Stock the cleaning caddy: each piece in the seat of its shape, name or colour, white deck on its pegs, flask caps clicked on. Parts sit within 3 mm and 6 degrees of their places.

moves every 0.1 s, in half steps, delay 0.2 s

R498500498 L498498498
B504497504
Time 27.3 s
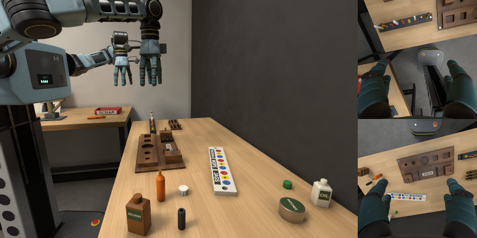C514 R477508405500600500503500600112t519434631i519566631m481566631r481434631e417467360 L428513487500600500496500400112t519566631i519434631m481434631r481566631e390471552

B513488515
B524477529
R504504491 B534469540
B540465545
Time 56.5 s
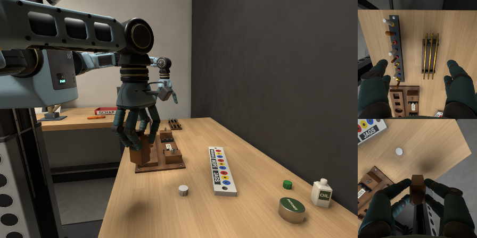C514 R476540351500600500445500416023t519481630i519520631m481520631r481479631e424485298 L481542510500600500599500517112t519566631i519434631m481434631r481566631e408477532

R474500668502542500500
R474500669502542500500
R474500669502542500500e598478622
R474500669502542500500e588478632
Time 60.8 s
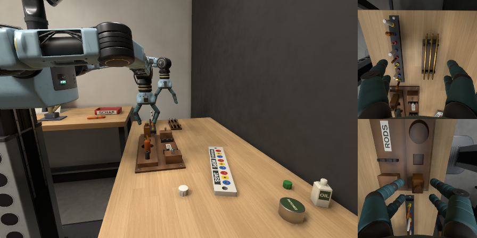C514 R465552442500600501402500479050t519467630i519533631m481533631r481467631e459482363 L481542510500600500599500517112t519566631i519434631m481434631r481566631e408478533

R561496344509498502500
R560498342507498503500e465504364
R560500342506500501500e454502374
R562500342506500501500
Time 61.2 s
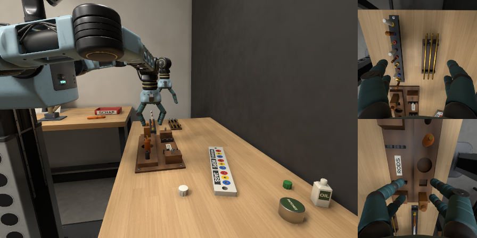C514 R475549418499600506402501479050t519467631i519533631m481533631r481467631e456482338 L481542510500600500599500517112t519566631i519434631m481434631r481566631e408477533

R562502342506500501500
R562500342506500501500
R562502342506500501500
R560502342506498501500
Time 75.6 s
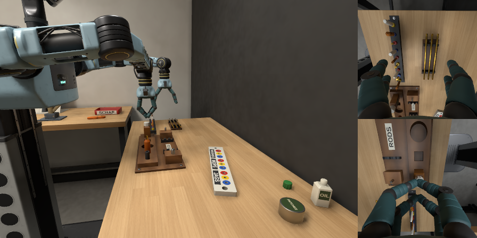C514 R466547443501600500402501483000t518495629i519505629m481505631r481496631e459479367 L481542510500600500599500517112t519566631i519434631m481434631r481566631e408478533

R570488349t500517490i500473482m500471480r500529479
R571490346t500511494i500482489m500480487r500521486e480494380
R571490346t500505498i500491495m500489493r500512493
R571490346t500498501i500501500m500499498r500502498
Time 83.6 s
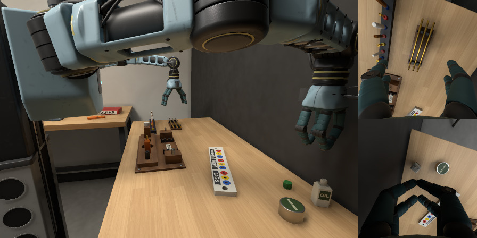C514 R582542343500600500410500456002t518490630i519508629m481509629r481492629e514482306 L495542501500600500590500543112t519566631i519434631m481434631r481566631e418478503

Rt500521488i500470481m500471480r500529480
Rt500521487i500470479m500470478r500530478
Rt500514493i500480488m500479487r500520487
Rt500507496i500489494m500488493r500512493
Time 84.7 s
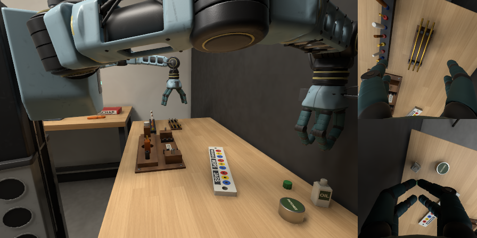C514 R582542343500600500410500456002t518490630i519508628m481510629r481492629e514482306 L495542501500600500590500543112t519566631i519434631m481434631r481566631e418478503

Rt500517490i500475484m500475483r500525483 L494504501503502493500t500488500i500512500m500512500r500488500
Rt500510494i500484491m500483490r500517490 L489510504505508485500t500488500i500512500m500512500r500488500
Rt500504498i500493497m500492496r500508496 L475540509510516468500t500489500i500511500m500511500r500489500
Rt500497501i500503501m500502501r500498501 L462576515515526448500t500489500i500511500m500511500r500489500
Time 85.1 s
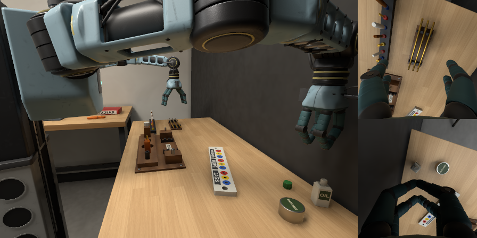C514 R582542343500600500410500456000t518494628i519504626m481506627r481496627e514482306 L495542501502600500590498543103t519559632i519440632m481440632r481560632e416478504

Rt500496502i500505502m500505502r500496502 L452606517519532436500t500489500i500511500m500511500r500489500
Ri500505502r500496502 L450618517521536429500t500489500i500511500m500511500r500489500
Rt500500501i500501501m500501501r500499501 L459602510518530442500t500489500i500511500m500511500r500489500
Rt500512494i500484492m500484491r500516491 L472578503511520461500t500489500i500511500m500511500r500489500
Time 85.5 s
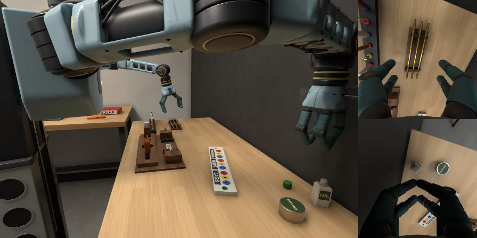C514 R582542343500600500410500456000t518491629i519507628m481509628r481493628e514482306 L490555505530595507591469528077t519546631i519453632m481453632r481547631e395487506

Rt500521488i500471481m500470480r500529480 L486546499506510479500t500489500i500511500m500511500r500489500
Rt500521486i500470478m500470477r500530477 L493524497502504491500t500488500i500511500m500511500r500489500
Rt500514493i500480487m500479487r500521487 L496508499t500488500i500512500m500512500r500488500
Rt500507496i500489493m500488493r500512493 Lt500487500i500512500m500512500r500488500
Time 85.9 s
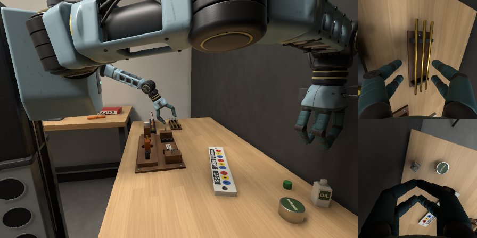C514 R582542343500600500410500456000t518494628i519504627m481506627r481496627e514482306 L486568505552585509584448515052t519533631i519465632m481465632r481535631e387491505

Rt500501500i500498499m500497499r500503499 Lt500487500i500513500m500513500r500487500
Rt500496502i500505502m500505502r500495502 Lt500494499i500513499m500513499r500487499
Rt500496502i500505502 Lt500494499i500506499m500506499r500494499
Li500506500m500506500r500494500
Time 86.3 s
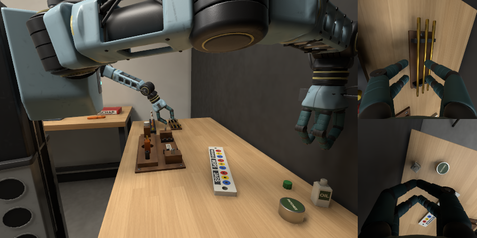C514 R582542343500600500410500456000t518493628i519505627m481507628r481495627e514482306 L486569505552585509584447515023t519517632i519478632m481478632r481522632e386491505

Rt500509496i500488494m500487494r500512494 Lt500497499i500505498m500505498r500496498
Rt500519489i500473483m500473483r500527482 Lt500491497i500514495m500514495r500486495
Rt500523485i500468477m500468477r500532476 Lt500501501i500501500m500501500r500499500
Rt500517489i500475483m500474482r500526482 Lt500495498i500508497m500508497r500491497
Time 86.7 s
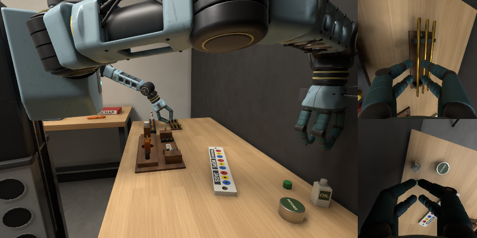C514 R582542343500600500410500456000t518493629i519505627m481506628r481494628e514482306 L486569505552585509584447515011t519513630i519486631m481486631r481514630e386491505

Rt500511494i500484490m500483489r500517489 Lt500504502i500496503m500496503r500504503
Rt500504498i500493496m500492496r500508496 Lt500502501
Rt500498501i500502501m500501501r500499501
Rt500496502i500506502m500505502r500495502 Li500497501m500497501r500503501
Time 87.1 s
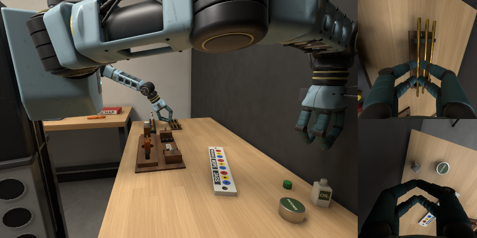C514 R582542343500600500410500456000t518494628i519504627m481506627r481495627e514482306 L486569505552585509584447515006t519512630i519490630m481490630r481510630e386491505

Rt500496502i500505502
Rt500499500i500501500m500500499r500500499
Rt500512494i500483491m500483490r500517490
Rt500522487i500470479m500470479r500530479
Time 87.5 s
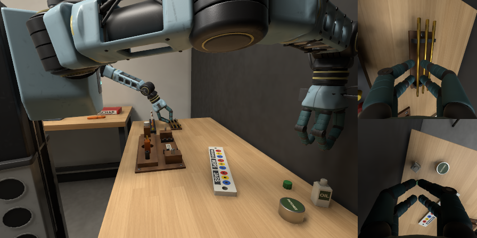C514 R582542343500600500410500456002t518490630i519508628m481509628r481492628e514482306 L486569505552585509584447515010t519513631i519487631m481487631r481513631e386491505

Rt500521487i500470478m500470478r500530478
Rt500515491i500479485m500478485r500522485 L504504499
Rt500508495i500487492m500486492r500514492 L510512500
Rt500502499i500496498m500495498r500505498 L513518502
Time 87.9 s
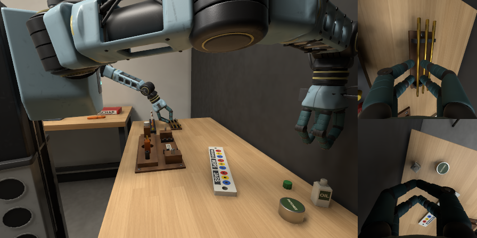C514 R582542343500600500410500456000t518494628i519504626m481506627r481496626e514482306 L486569505552585509584447515010t519513631i519487631m481487631r481513631e387491505

Rt500496502i500506502m500505502r500495502 L513518502
Rt500496502i500506502m500505502r500495502 L510514500
L506512501
Rt500507497i500490496m500489495r500510495 L504508499
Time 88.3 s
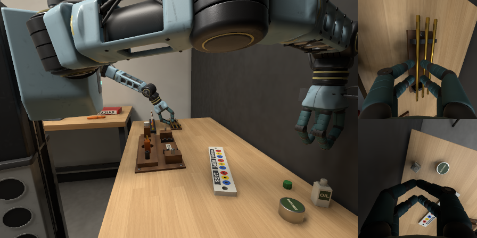C514 R582542343500600500410500456000t518491629i519507627m481509628r481493628e514482306 L488572506552585509584447515010t519513631i519487631m481487631r481513631e390492506

Rt500518490i500475485m500474484r500525484 L502506500
Rt500523486i500468478m500467477r500532477
Rt500518489i500475482m500473481r500527481
Rt500512494i500483490m500482489r500519489
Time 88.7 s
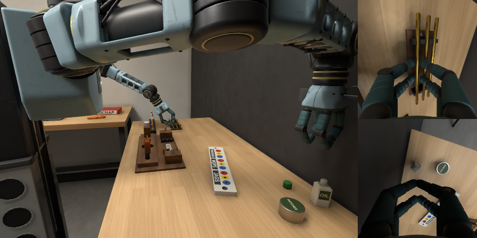C514 R582542343500600500410500456000t518493628i519504627m481506627r481495627e514482306 L489573506552585509584447515009t519513631i519487631m481487631r481513631e392492506

Rt500506498i500492496m500490495r500510495
Rt500499501i500501501m500499500r500501500
Rt500496502i500506502m500505502r500495502
Rt500496501i500506502
Lr500501500
Rt500509496i500488494m500488494r500513494
Rt500520489i500473483m500473483r500527482
Rt500523486i500468477m500468477r500532476
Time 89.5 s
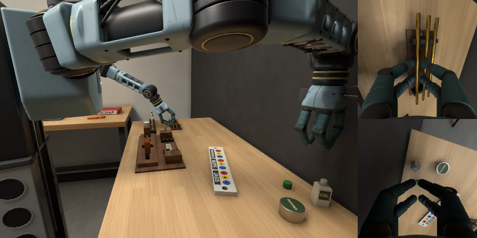C514 R582542343500600500410500456004t518489630i519509628m481510629r481491629e514482306 L489573506552585509584447515009t519513631i519487631m481487631r481513631e392492506

Rt500517489i500475482m500474481r500526481
Rt500511494i500483490m500482489r500518489
Rt500505498i500492496m500491495r500509495 Lt500495500i500504500m500504500r500496500
Rt500498501i500502501m500501500r500500501 Lm500505500
Rt500495502i500506502m500505502r500495502 Lt500495500i500505500r500496500
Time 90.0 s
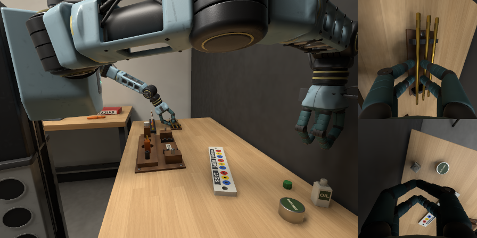C514 R582542343500600500410500456000t518493628i519504627m481506627r481495627e514482306 L489573506552585509584447515006t519511631i519489631m481488631r481512631e392492506

Lt500501500i500501500m500501500r500495500
Rr500497501 Lt500497498i500504498m500505498r500496498
Rt500510495i500487493m500486493r500514492 Lt500493497i500509496m500509496r500491496
Rt500521489i500472482m500472482r500528481 Lt500490496i500513494m500514494r500488494
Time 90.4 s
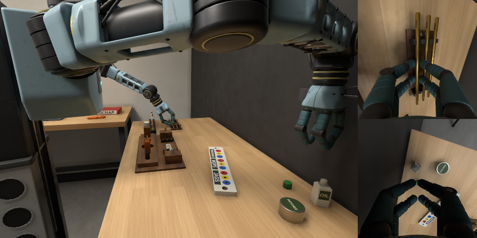C514 R582542343500600500410500456004t518489630i519509628m481510629r481491629e514482306 L489573506552585509584447515004t519510631i519490631m481490631r481510631e392492506

Rt500523486i500468478m500468477r500532477 Lm500513494
Rt500517491i500476484m500474483r500525483 L498494498t500492497i500513494m500513494
Rt500511495i500485491m500483490r500517490 L498482498
Rt500504498i500494497m500491496r500508496 L497464496
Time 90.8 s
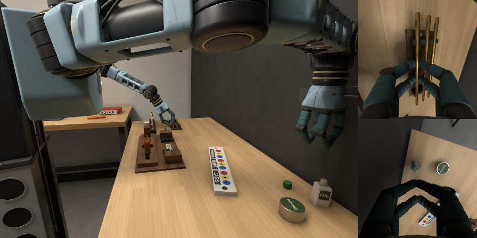C514 R582542343500600500410500456000t518494627i519504626m481506627r481496627e514482306 L489573506552585509584447515002t519509631i519491631m481491631r481509630e392492506

Rt500498502i500503502m500501501r500499501 L497438484499500504500
Rt500496502i500506503m500504502r500495502e501500504 L499420462499500514500e502476500
Rt500496502 L499426417496500531500e542470505
Rt500504498i500495498m500495497r500505497 L497446376492500546500e586460504
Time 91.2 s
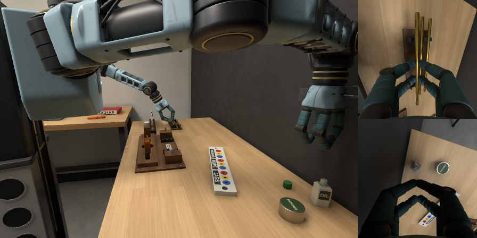C514 R582542343500600500410500456000t518491630i519507628m481508629r481493628e514482306 L489563502548587508586451515001t519508631i519491631m481491631r481509631e390490506

Rt500515492i500479487m500479487r500521487 L496472348490500557500e624460499
Rt500524485i500468476m500468476r500532476 L496486336489502561500e650460486
Rt500518489i500475482m500475482r500525482 L496496334489502563500e665466469
Rt500511494i500484490m500483490r500517490 L493498332489500563500e670472450
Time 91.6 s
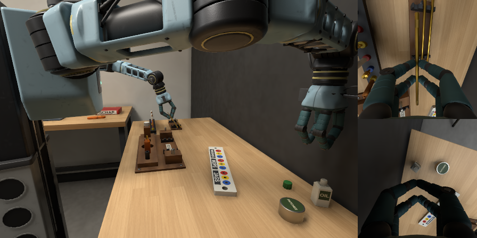C514 R582542343500600500410500456000t518494628i519504626m481506627r481496627e514482306 L488558481524597504596476517001t519508631i519490631m481491631r481509631e406484506

Rt500504498i500493496m500492496r500508496 L493498330489500563500
Rt500498501i500502501m500502501r500498501 L493498330489500563500
Rt500495502i500506502m500505502r500495502 L495500330489500563500
Rt500496502i500505502 L493504332489500561500
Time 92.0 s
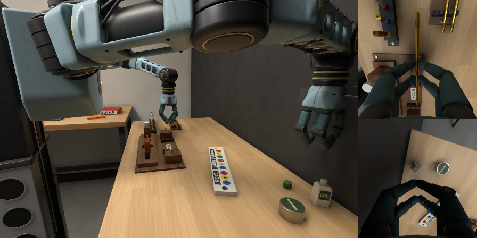C514 R582542343500600500410500456000t518493628i519505627m481507627r481495627e514482306 L487558453487599498598513517001t519508631i519491631m481491631r481509631e434481497

L493518343488500557500
Rt500510495i500486493m500486492r500514492 L493530363489500549500
Rt500521488i500472482m500472481r500528481 L495542405492500534500
Rt500523486i500468477m500468477r500532477 L494544446
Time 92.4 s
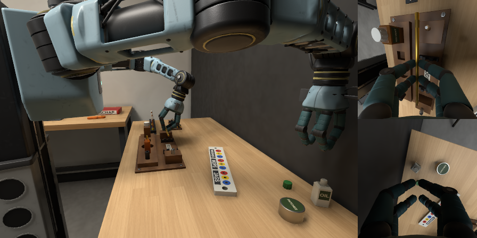C514 R582542343500600500410500456000t518491629i519508628m481509628r481493628e514482306 L486561427455589492588546516001t519508631i519491631m481491631r481509631e455488479

Rt500517490i500476483m500475483r500525483 L496532478
Rt500511495i500484491m500483491r500517491
Rt500505498i500493496m500492496r500508496 L498504500
Rt500498501i500503501m500501501r500499501
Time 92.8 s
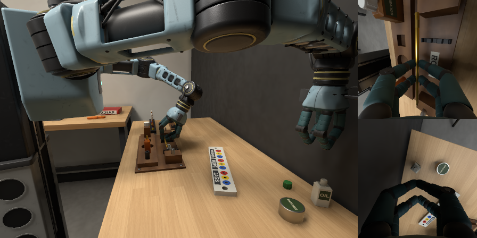C514 R582542343500600500410500456000t518494628i519504626m481506627r481496627e514482306 L486566420448585491584553515001t519508631i519491631m481491631r481509631e459493472

Rt500496502i500506503m500504502r500495502
Rm500504502
Rt500499501i500502501m500501501r500499501
Rt500511495i500485492m500484492r500516492
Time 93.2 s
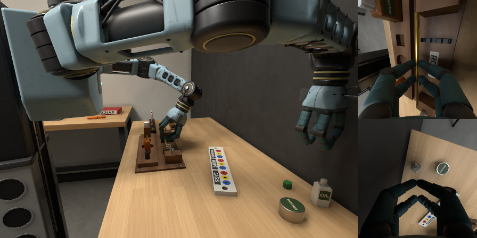C514 R582542343500600500410500456002t518490630i519508628m481509628r481492628e514482306 L486566420448585491584553515001t519508631i519491631m481491631r481509631e459493472

Rt500521487i500471480m500471480r500529480
Rt500522486i500470478m500469477r500530477
Rt500515491i500478485m500476484r500523484
Rt500509496i500486492m500485491r500515491
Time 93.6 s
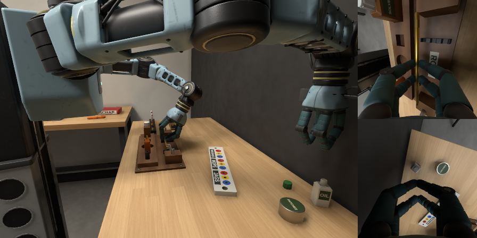C514 R582542343500600500410500456000t518493628i519505627m481507627r481495627e514482306 L486566420448585491584552515001t519508631i519491631m481491631r481509631e459493472

Rt500502499i500495498m500494497r500506497
Rt500496502i500505502m500504502r500496502
Rt500495502i500506502m500505502r500495502
hold
Rt500503499i500496499m500495498r500505498
Rt500515492i500480489m500479488r500521488
Rt500524486i500468478m500467477r500532477
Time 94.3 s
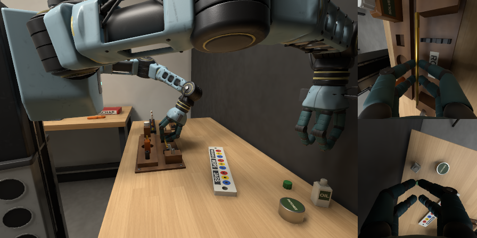C514 R582542343500600500410500456003t518490630i519509628m481510629r481492629e514482306 L486566420448585491584552515001t519508631i519491631m481491631r481509631e459493472

hold
Rt500514492i500479486m500478485r500522485
Rt500508496i500488493m500487492r500513492
Rt500501500i500497499m500496498r500504498
Rt500495502i500506503m500505502r500495502
Ri500506502 L496500501
L496506501500502502500
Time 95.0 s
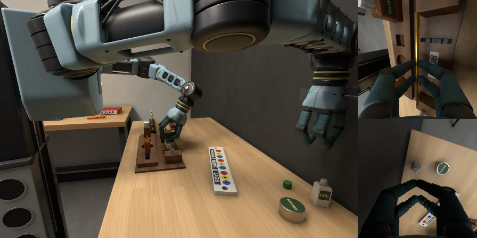C514 R582542343500600500410500456000t518492629i519505627m481507628r481494628e514482306 L486566420448585491584552515001t519508631i519491631m481491631r481509631e459493472

Rt500509496i500489494m500488494r500512494 L494512503
Rt500519489i500473483m500473483r500527482 L494518503498502502500
Rt500523486i500468477m500468477r500532476 L494518503
Rt500517490i500475483m500474482r500526481 L496518501
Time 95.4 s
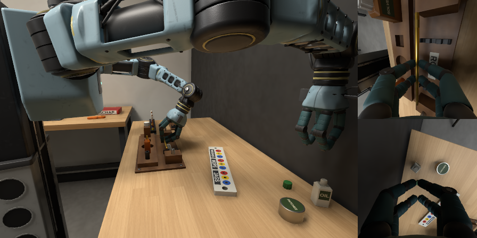C514 R582542343500600500410500456000t518494628i519505626m481506627r481495627e514482306 L486568420447585491583553514001t519508631i519491631m481491631r481509631e460494472

Rt500511495i500483490m500482489r500518489 L498518500
Rt500505498i500492496m500491495r500509495 L498520500
Rt500498501i500502501m500501500r500499500 L498520500
Rt500495502i500506502m500505502r500495502
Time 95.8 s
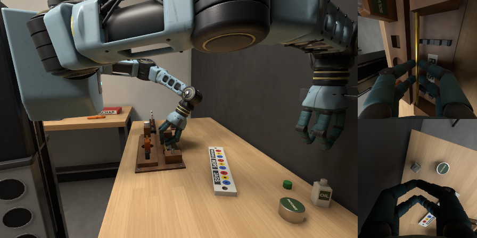C514 R582542343500600500410500456000t518494628i519504626m481506627r481495627e514482306 L486572420447584491583554514001t519508631i519491631m481491631r481509631e460496471

hold
Rt500501500i500498499m500497499r500503499
Rt500514493i500481489m500481489r500520488
Rt500523486i500469478m500468477r500532477
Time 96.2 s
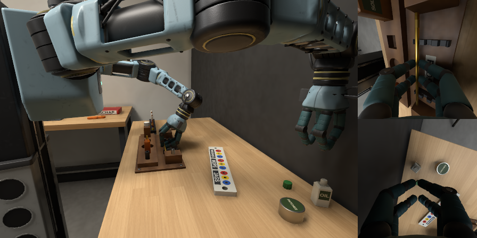C514 R582542343500600500410500456003t518490630i519509628m481509629r481492629e514482306 L486573420447584491583554514001t519508631i519491631m481491631r481509631e460497471

Rr500529478
Rt500513492i500481487m500479486r500520486
Rt500507496i500490494m500488493r500512493
Rt500501500i500499500m500497499r500503499
Rt500495502i500507503m500505502r500495502
Ri500507503m500505502r500495502
hold
Rt500507497i500491496m500491495r500509495
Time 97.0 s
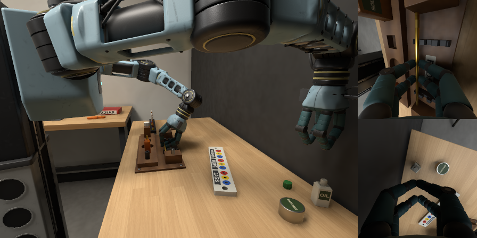C514 R582542343500600500410500456000t518491629i519507627m481508628r481493628e514482306 L486573420447584491583554514001t519508631i519491631m481491631r481509631e460497471

Rt500518491i500476485m500475485r500524485
Rt501524486i500467477m500467477r500532476
Rt500518489i500474481m500473481r500527480
Rt500512494i500482489m500481489r500519488
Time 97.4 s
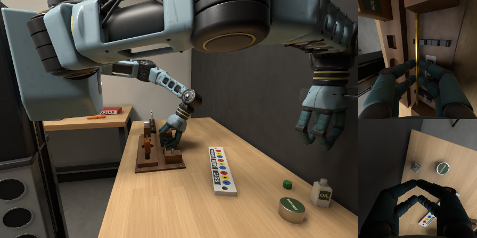C514 R582542343500600500410500456000t518494628i519504626m481506627r481495627e514482306 L486573420447584491583554514001t519508631i519491631m481491631r481509631e460497471

Rt500506497i500491495m500490494r500511494
Rt500499501i500500501m500499500r500502500
Rt500495503i500506503m500505503r500495503
Rt500495502i500506502m500505502r500495502
Rt500499500i500502500m500501500r500499500
Rt500512493i500484490m500484490r500517490
Rt500522487i500470480m500470479r500530479 Lt500495498i500510496m500510496r500492497
